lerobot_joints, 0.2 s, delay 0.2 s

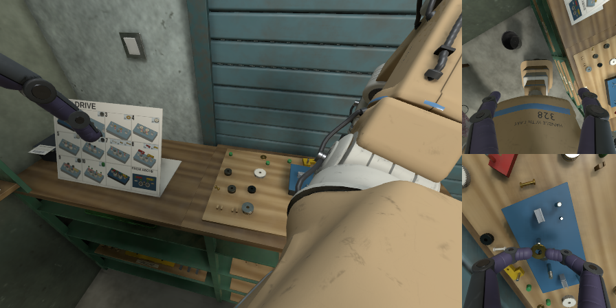R joints 11 134 -88 111 -13 22 1, 31 -643 87, 0 0 -100, 7 100 0, 18, tips 0 -18 130, 0 17 130. L joints 166 -19 -131 63 -2 93 -40, 280 -45 438, 0 0 -100, 0 -100 0, 126, tips 0 75 146, 0 -74 147. Torso joints 513. Base. Head -54 40. Camera 67 -73 542, 44 -62 -65, -81 -58 0
{"right_j1.pos": 11.0, "right_j2.pos": 134.2, "right_j3.pos": -87.6, "right_j4.pos": 111.4, "right_j5.pos": -12.6, "right_j6.pos": 22.3, "right_j7.pos": 0.8, "right_grip.pos": 14, "right_thumb_x.pos": 0.0, "right_thumb_y.pos": -18.2, "right_thumb_z.pos": 129.7, "right_index_x.pos": 0.0, "right_index_y.pos": 16.5, "right_index_z.pos": 130.1, "left_j1.pos": 165.8, "left_j2.pos": -18.5, "left_j3.pos": -130.6, "left_j4.pos": 63.4, "left_j5.pos": -1.6, "left_j6.pos": 92.8, "left_j7.pos": -39.7, "left_grip.pos": 100, "left_thumb_x.pos": 0.0, "left_thumb_y.pos": 74.6, "left_thumb_z.pos": 146.0, "left_index_x.pos": 0.0, "left_index_y.pos": -74.0, "left_index_z.pos": 146.6, "t1.pos": 513.5, "forward.pos": 0.0, "left.pos": 0.0, "turn_left.pos": 0.0, "pan.pos": -54.3, "tilt.pos": 40.1}

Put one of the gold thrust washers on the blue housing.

{"right_j1.pos": 11.1, "right_j2.pos": 133.6, "right_j3.pos": -88.1, "right_j4.pos": 111.3, "right_j5.pos": -12.3, "right_j6.pos": 21.8, "right_j7.pos": 0.2, "right_grip.pos": 2, "right_thumb_x.pos": 0.0, "right_thumb_y.pos": -15.6, "right_thumb_z.pos": 128.5, "right_index_x.pos": 0.0, "right_index_y.pos": 12.5, "right_index_z.pos": 128.4, "left_j1.pos": 165.8, "left_j2.pos": -18.5, "left_j3.pos": -130.6, "left_j4.pos": 63.3, "left_j5.pos": -1.6, "left_j6.pos": 92.8, "left_j7.pos": -39.7, "left_grip.pos": 100, "left_thumb_x.pos": 0.0, "left_thumb_y.pos": 74.6, "left_thumb_z.pos": 146.0, "left_index_x.pos": 0.0, "left_index_y.pos": -74.0, "left_index_z.pos": 146.6, "t1.pos": 513.5, "forward.pos": 0.0, "left.pos": -0.1, "turn_left.pos": 0.0, "pan.pos": -54.3, "tilt.pos": 40.1}
